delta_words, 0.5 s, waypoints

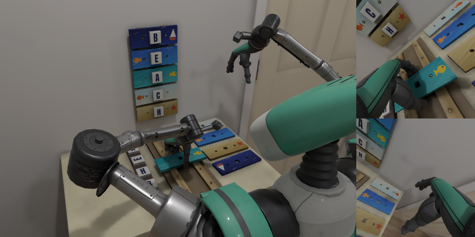R 227 383 959, 0 100 0, -41 0 91, 96, tips 15 -12 123, 24 105 124, 6 106 125, -10 40 75, -21 38 77. L 7 632 778, -2 100 0, 41 0 -91, 73, tips 15 -3 124, 24 -90 125, 6 -91 125, -10 -39 63, -21 -39 58. Base. Camera 1617, 0 51 86, 100 0 0

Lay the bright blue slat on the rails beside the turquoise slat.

R right 0t500500500i500500500m500500500r501500492l500502483 L up 7 near 1 close 1t500500500m500500500r500499502l500500501 B500500500
